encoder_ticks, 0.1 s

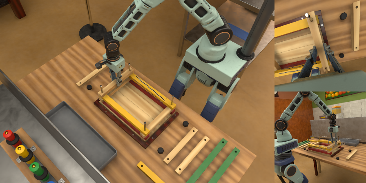R joints 38 37 1 103 -2 40 -35, 426 -298 113, 0 0 -100, -2 -100 0, 27. Torso joints 401. Base. Camera 940 347 1154, -42 -40 -81, -68 73 -1
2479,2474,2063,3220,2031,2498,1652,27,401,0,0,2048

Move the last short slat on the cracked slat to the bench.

2479,2458,2063,3220,2031,2514,1652,1,401,0,0,2048
